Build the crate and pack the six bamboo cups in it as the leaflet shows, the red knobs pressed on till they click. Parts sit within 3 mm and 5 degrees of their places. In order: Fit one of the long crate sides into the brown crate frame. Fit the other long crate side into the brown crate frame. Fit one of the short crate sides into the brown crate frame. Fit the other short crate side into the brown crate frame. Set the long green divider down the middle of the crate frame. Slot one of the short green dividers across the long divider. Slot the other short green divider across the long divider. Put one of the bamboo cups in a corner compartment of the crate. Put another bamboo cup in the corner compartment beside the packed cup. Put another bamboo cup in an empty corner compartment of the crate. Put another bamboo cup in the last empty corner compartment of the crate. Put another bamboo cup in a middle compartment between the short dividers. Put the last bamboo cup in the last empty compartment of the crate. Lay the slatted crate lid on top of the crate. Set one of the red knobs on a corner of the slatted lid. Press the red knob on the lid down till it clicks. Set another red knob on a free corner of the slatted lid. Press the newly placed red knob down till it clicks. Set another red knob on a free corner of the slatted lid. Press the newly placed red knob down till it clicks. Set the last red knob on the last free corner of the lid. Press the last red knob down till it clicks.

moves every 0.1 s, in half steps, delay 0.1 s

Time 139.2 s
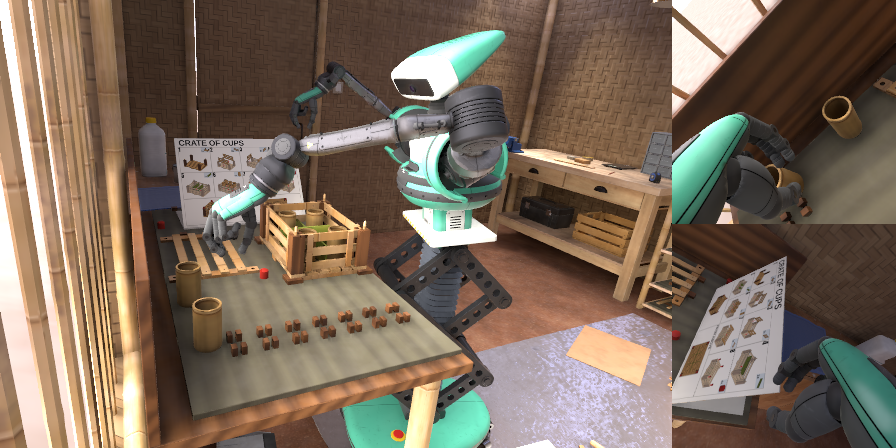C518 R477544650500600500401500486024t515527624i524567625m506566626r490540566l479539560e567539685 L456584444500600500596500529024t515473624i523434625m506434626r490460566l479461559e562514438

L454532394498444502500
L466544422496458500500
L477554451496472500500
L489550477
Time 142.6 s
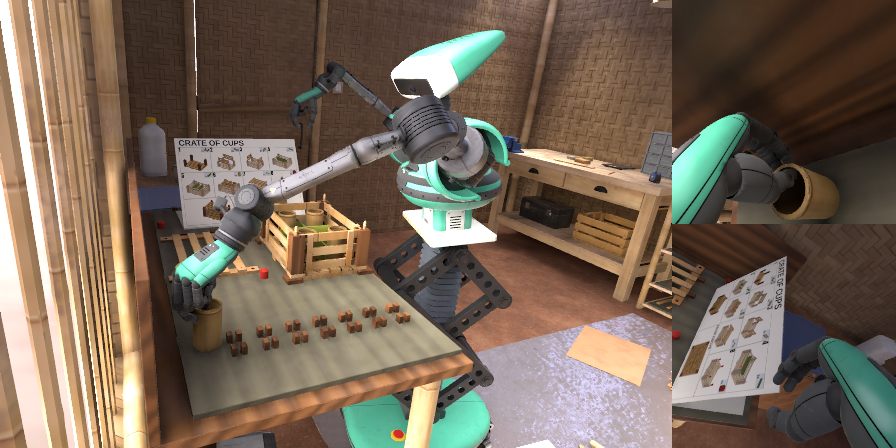C518 R477544650500600500401500486024t515527624i524567625m506566626r490540566l479539560e567539685 L447605422500600499577501563000t516456623i522444623m504444626r490460566l479461559e543521445

L505430512500502500500
L509402522500506500500
L518388543500510500500t498498499m499502498
L527392563500516500500t498497498
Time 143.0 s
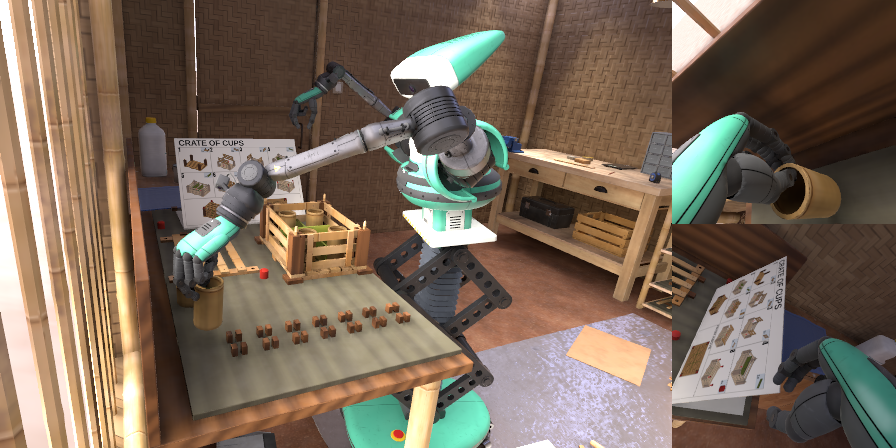C518 R477544650500600500401500486024t515527624i524567625m506566626r490540566l479539560e567539685 L447592425499600499578501562000t516456623i522444623m505444627r490460566l479461559e548515444

L537406584500520500500t498496497
L542424600500524498500t500492496m499502498
L546444612500528498500t501487495m500503498
L549460620502530498500t502484494m501504498
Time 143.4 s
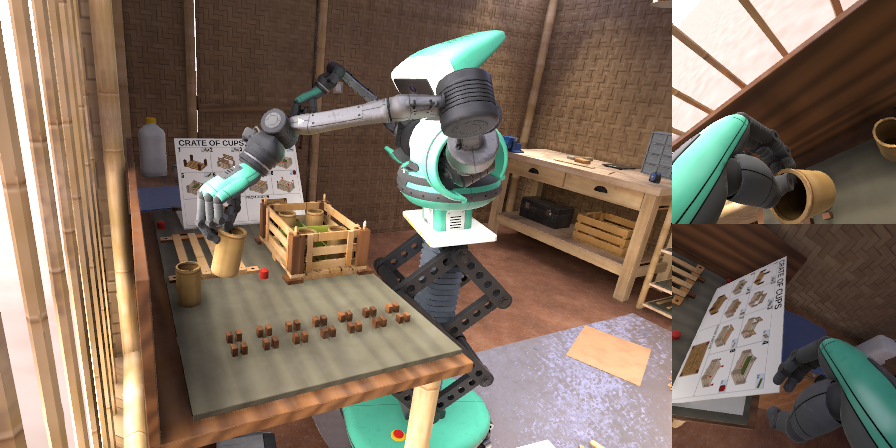C518 R477544650500600500401500486024t515527624i524567625m506566626r490540566l479539560e567539685 L454572441498600499586502551000t514459623i521447621m503445625r490460566l479461559e559507442

L551474623502530498500
L551482625502530498500
L553488627502530498500t500496499m500501500
L553492627502530498500t501493499m500502501
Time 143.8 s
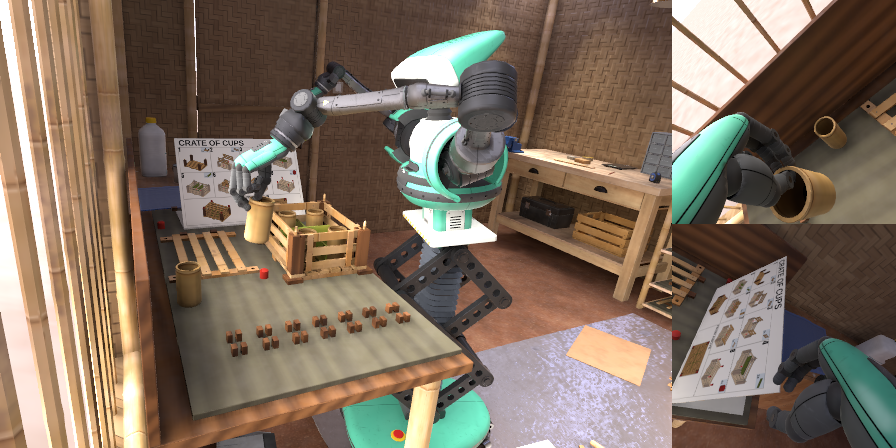C518 R477544650500600500401500486024t515527624i524567625m506566626r490540566l479539560e567539685 L464564466499600499595501532000t515458623i522446622m504445625r490460566l479461559e567504442

L551494627500532500500t502490497m500503500
L551494627502532500500t502488497m501505500
L553494627502530498500t503485495m501505498
L553494627502530498500t503484494m501506497
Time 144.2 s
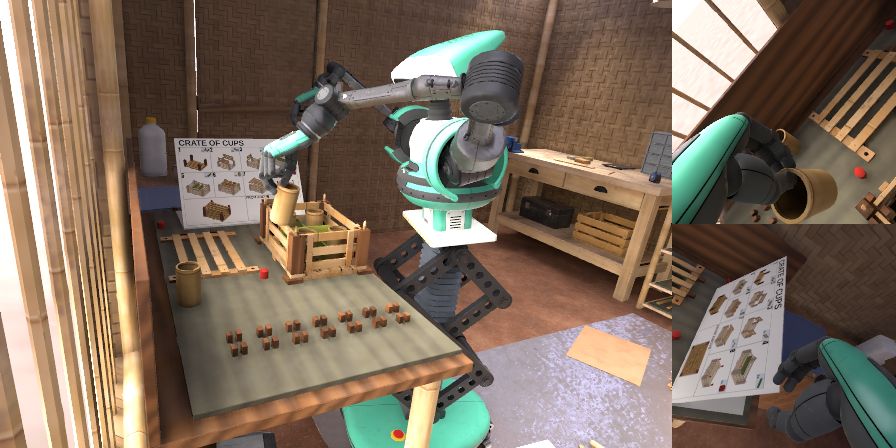C518 R477544650500600500401500486024t515527624i524567625m506566626r490540566l479539560e567539685 L475562492498600499599502510000t515458624i522446622m504445626r490460566l479461559e568500444

L551494629502532498500
L551498629502532498500
L553510627502530500500e455488528
L551524623502530500500e431514516
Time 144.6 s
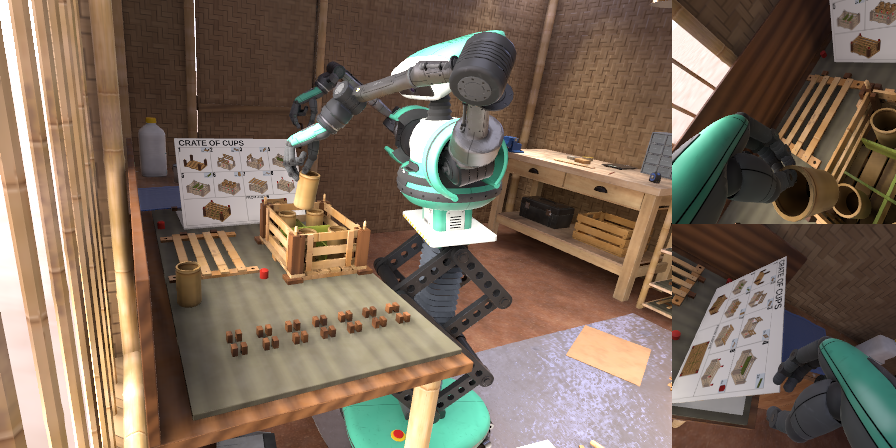C518 R477544650500600500401500486024t515527624i524567625m506566626r490540566l479539560e567539685 L486560519499600500599501488000t516457624i522445622m505446626r490460566l479461559e564492452

L544552612502528498500e409536515
L537576596502524498500e399550520
L526590567502516500500e407562513
L516588539504508500500e431554512
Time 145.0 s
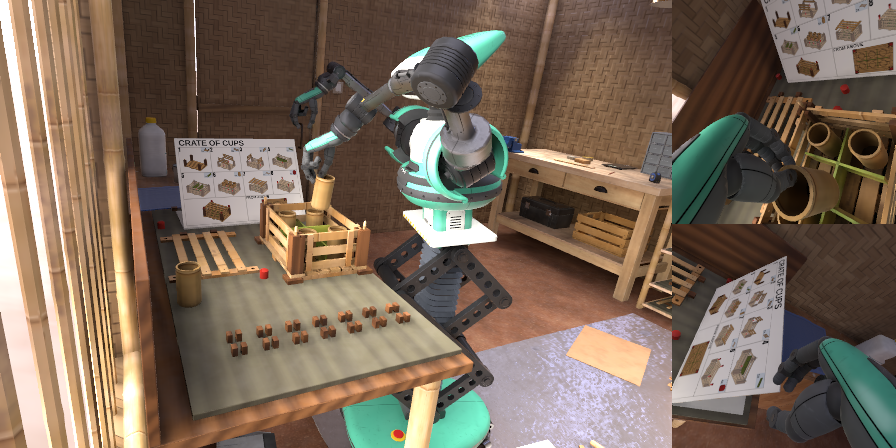C518 R477544650500600500401500486024t515527624i524567625m506566626r490540566l479539560e567539685 L495569542499600499595500469000t516457624i522445622m505446626r490460566l479461559e547498456

L509570518504504500500
L506546506
L502522502
hold
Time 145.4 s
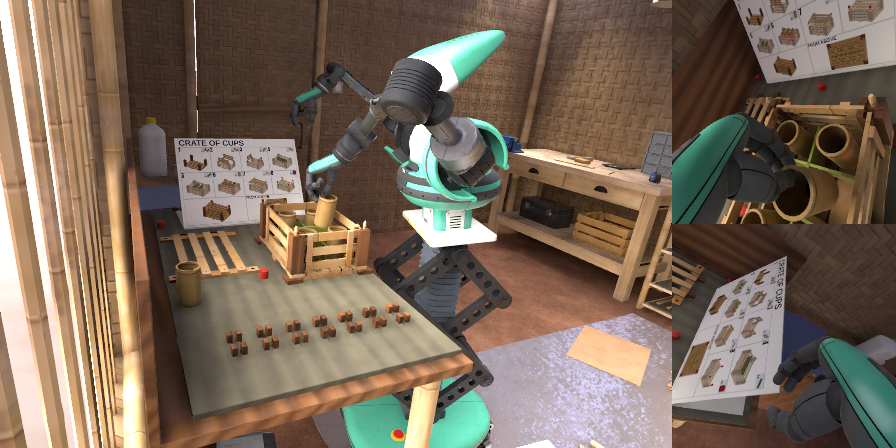C518 R477544650500600500401500486024t515527624i524567625m506566626r490540566l479539560e567539685 L498583547499600500594501465000t516457624i522445622m505446626r490460566l479461559e536506459

hold
hold
L496516500493500490500e489504511
L494534500487500483500e467534512
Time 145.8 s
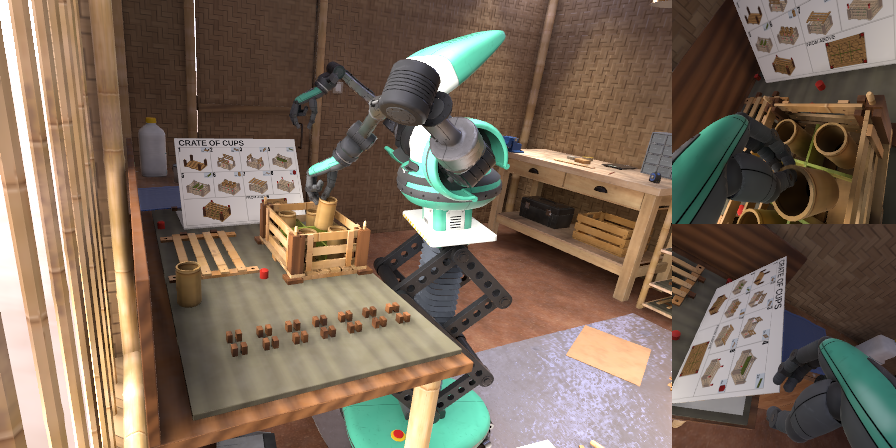C518 R477544650500600500401500486024t515527624i524567625m506566626r490540566l479539560e567539685 L498584547499600501594501465000t516457624i522445622m505446626r490460566l479461559e536506459

L494552502487500483500e454566505
L496562500491500488500e458582498
L500556500496500494500e472566496
L502544500e484546497
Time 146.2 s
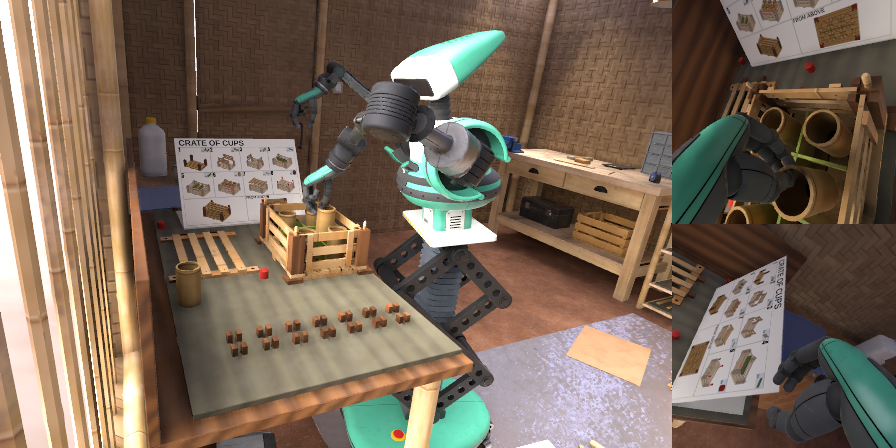C518 R477544650500600500401500486024t515527624i524567625m506566626r490540566l479539560e567539685 L497593547510599493593488466000t516457624i522445622m505446626r490460566l479461559e528518460

L502530500e494530496
L502522500e496520498
L500512500
hold
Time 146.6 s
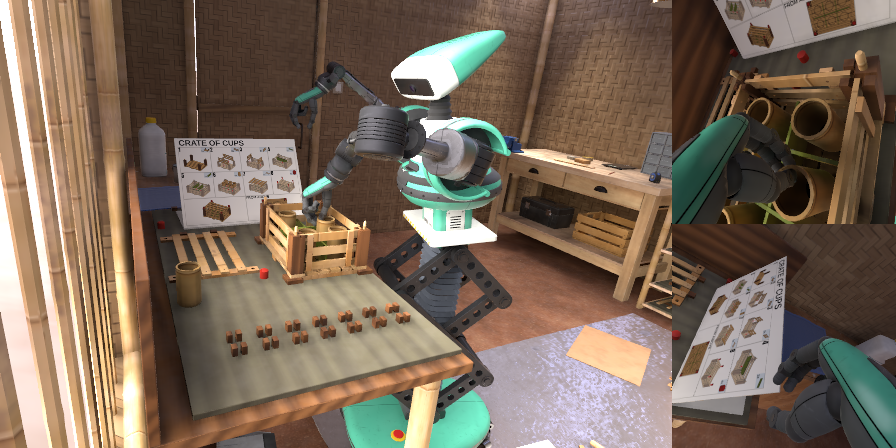C518 R477544650500600500401500486024t515527624i524567625m506566626r490540566l479539560e567539685 L497600547511599492593487466000t516457624i522445622m505446626r490460566l479461559e525526460

hold
Lt500498499i499505498m499500500
Lt500499500i500502500m499500500
L500502500t500501500i500499500m500499500
Li500498500
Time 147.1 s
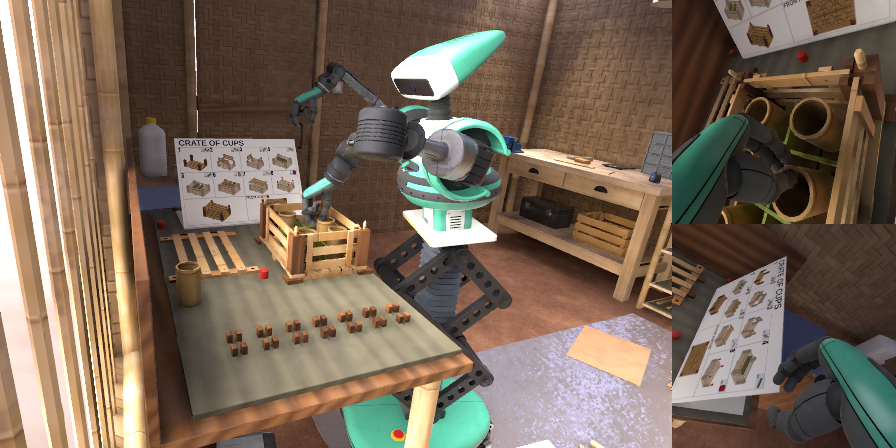C518 R477544650500600500401500486024t515527624i524567625m506566626r490540566l479539560e567539685 L497600547511599492593487466000t516459624i521445622m504445626r490460566l479461559e525526460

Lt500501500i500498500m501498500
Lt500502500i500497500m500497500
L500500500t500507500i500493501m500493500
L500496500t500512500i501487502m500490500
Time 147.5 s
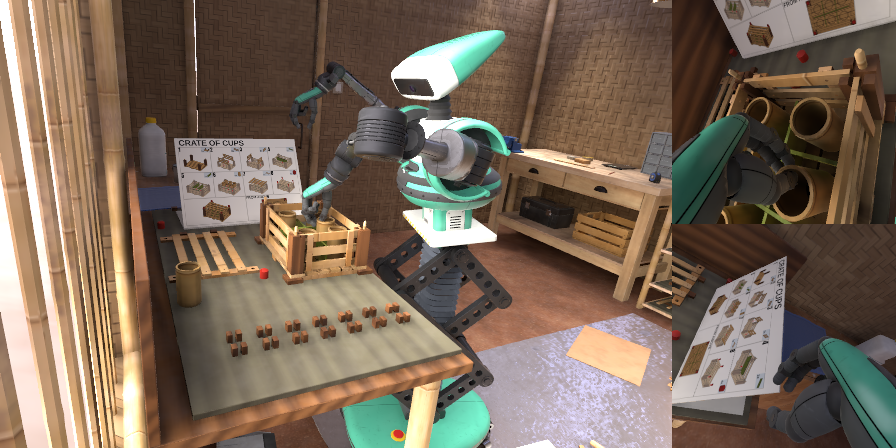C518 R477544650500600500401500486024t515527624i524567625m506566626r490540566l479539560e567539685 L497600547511599492593487466002t516460624i522442623m505443626r490460566l479461559e525526460

Re496500500 L500482500m501492499e508476500
L500466498t499507500i502493502e514456503
L496436494i501499501e530430496
L489414485500498500500i501502501m501500500
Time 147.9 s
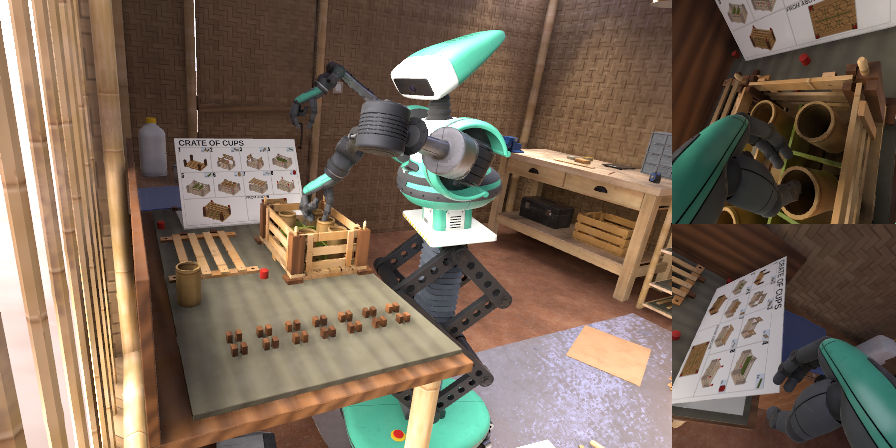C518 R477544650500600500401500486024t515527624i524567625m506566626r490540566l479539560e567539685 L497596547511599492593487466024t516471624i523430625m505434625r490460566l479461559e526522460

L472416459502496502500t500501500i500503500
L452438435502494504500i500503500
L437472411504492506500
L428498398502492506500e553516447
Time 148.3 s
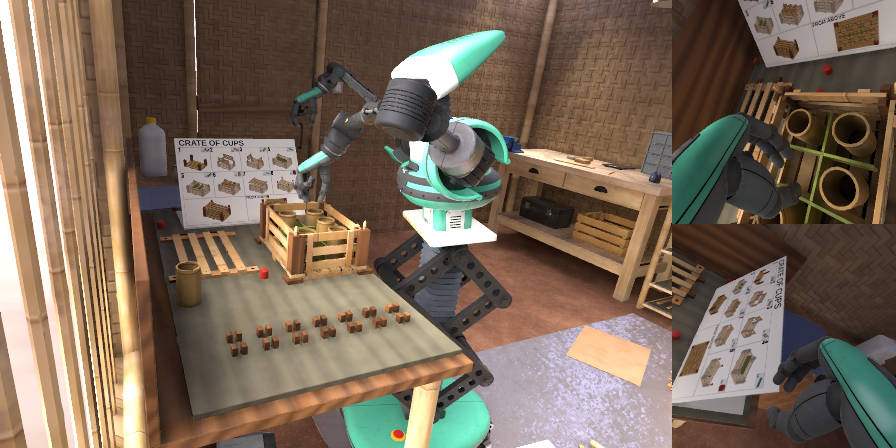C518 R477544650500600500401500486024t515527624i524567625m506566626r490540566l479539560e567539685 L491580539509599494594489468024t515472624i524432625m506434625r490460566l479461559e536514454

L424516392502490506500e550518453
L424522394502490508500e544506468
L424526396502490508500e537510472
L424524396502490508500
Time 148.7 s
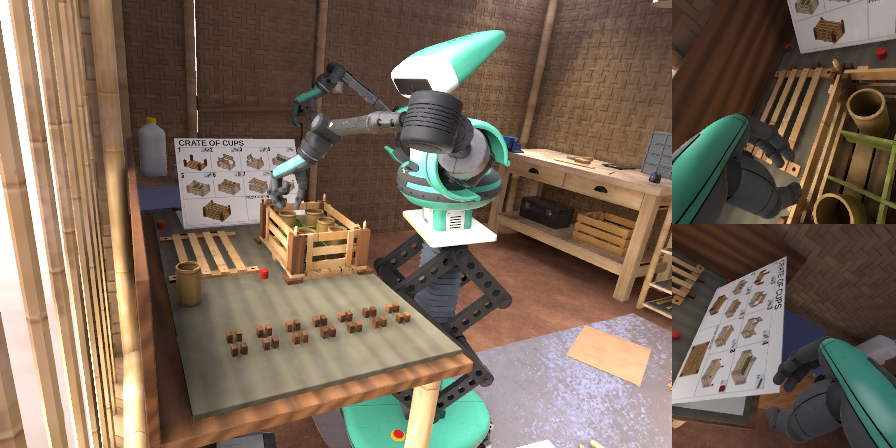C518 R477544650500600500401500486024t515527624i524567625m506566626r490540566l479539560e567539685 L476582518506600497596494474024t515473624i523433625m506434625r490460566l479461559e546517444

L424526394502490508500
L426526394502490508500e511512489
L426526394502490508500e504506496
L426524396502492508500e494502502
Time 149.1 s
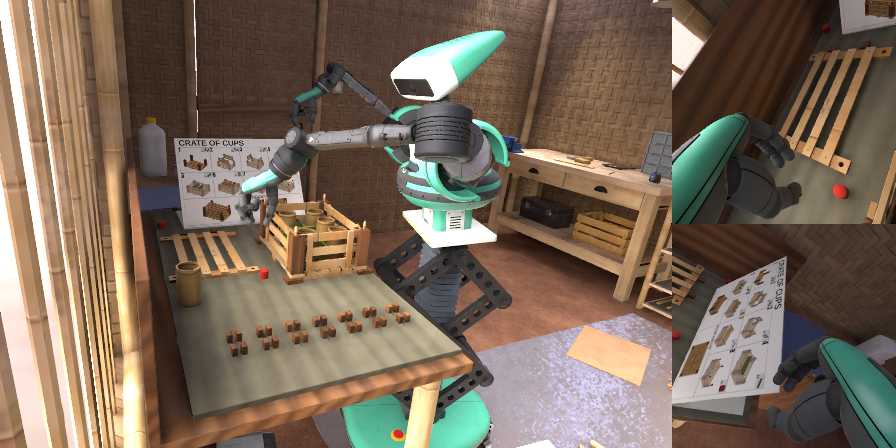C518 R477544650500600500401500486024t515527624i524567625m506566626r490540566l479539560e567539685 L460587496501600499598499481024t515473624i524433625m506434625r490460566l479461559e550521440

L426526396502492508500e484504507
L426526400502490508500e479504511
L435528413500490508500e477504513
L448528431500492508500e479508511
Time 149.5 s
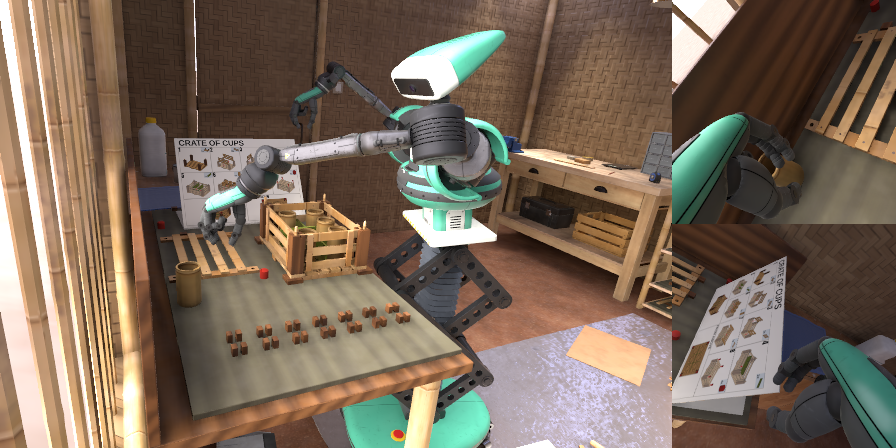C518 R477544650500600500401500486024t515527624i524567625m506566626r490540566l479539560e567539685 L444591474496600501599504487024t515473624i524433625m506434625r490460566l479461559e547522441

L470528458e480508509
L487526483e488504507
L498518498
hold
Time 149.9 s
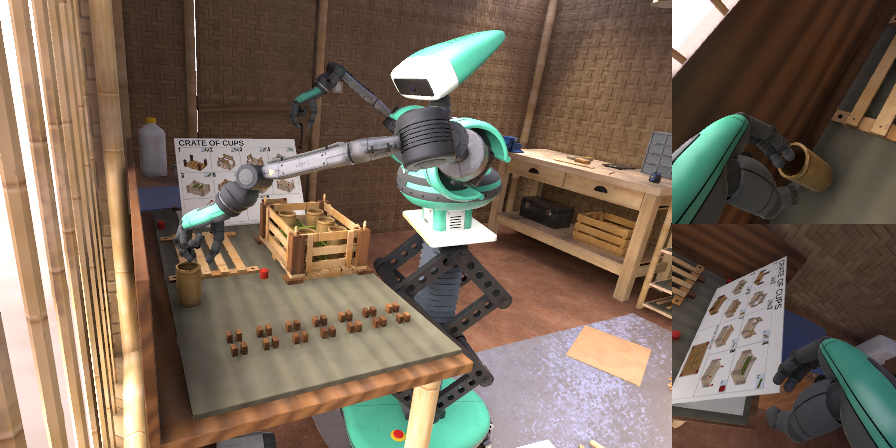C518 R477544650500600500401500486024t515527624i524567625m506566626r490540566l479539560e567539685 L437597463492600501599508490024t515473624i524433625m506434625r490460566l479461559e543524443

hold
L500502500
L500504500
L500512500
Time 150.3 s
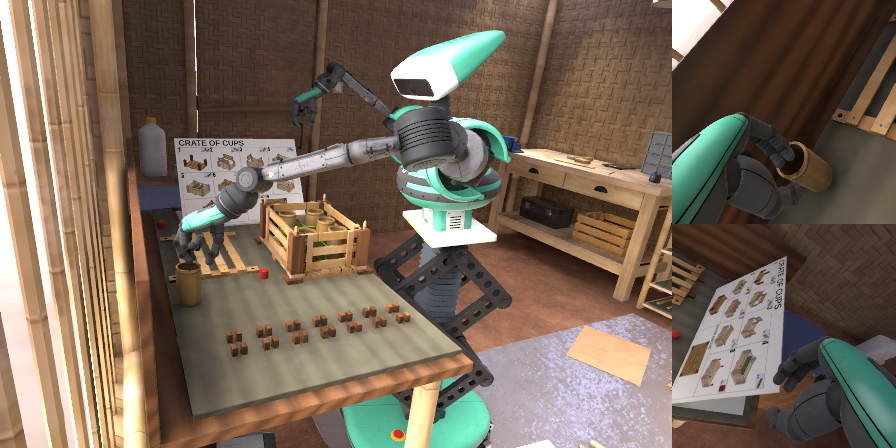C518 R477544650500600500401500486024t515527624i524567625m506566626r490540566l479539560e567539685 L436598463492600501599508491024t515473624i523433625m506434625r490460566l479461559e543525444

L500520500
L500530500
L500532500
L500530500
